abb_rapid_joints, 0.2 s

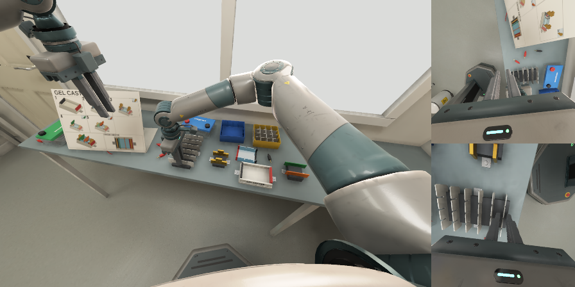R joints 94 3 -108 91 -86 72 18, 551 91 46, 0 0 -100, -94 35 0, 18. L joints 112 47 -88 105 109 -103 130, 556 264 335, 0 0 -100, 94 -35 0, 18. Torso joints 654. Camera 134 -10 598, 66 -10 -74, -15 -99 0
T_ROB_R: MoveAbsJ [94.3,2.8,-108.4,91.5,-86.3,71.7,17.9], vmax, fine, tool0;
T_ROB_R: g_MoveTo 17.9;
T_ROB_L: MoveAbsJ [112.0,46.8,-88.1,104.8,109.4,-103.4,129.9], vmax, fine, tool0;
T_ROB_L: g_MoveTo 17.7;
Set_torso [653.8];

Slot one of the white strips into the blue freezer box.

T_ROB_R: MoveAbsJ [94.0,2.7,-108.6,91.5,-86.7,71.4,18.0], vmax, fine, tool0;
